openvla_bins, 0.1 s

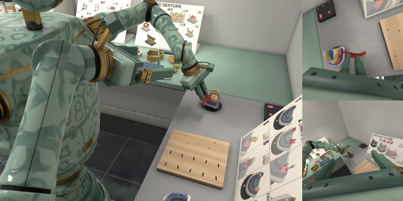R -4 -88 551, 70 -14 70, 66 49 -57, 110. L 212 -20 995, 47 74 48, -68 65 -34, 15. Base. Camera 1533, 0 -82 -58

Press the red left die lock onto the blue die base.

128 128 128 128 128 128 255 135 118 140 139 136 150 0 128 128 128
